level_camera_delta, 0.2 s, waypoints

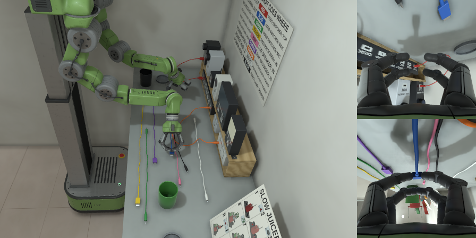R 56 1024 875, 5 77 -64, 100 0 7, 14, tips 18 -13 130, 18 17 131, -18 4 131, -18 -5 131. L 104 963 1340, 36 81 47, -80 0 60, 26, tips 19 21 130, 18 -21 130, -18 -21 130, -18 21 131. Base. Camera 1070, 6 68 73, 100 -9 0

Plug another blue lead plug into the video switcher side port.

R500502499517500502486t500517489i500474483m500475479r500526479 L485503494496483504499i500500500m500500500r500500500 B500500500
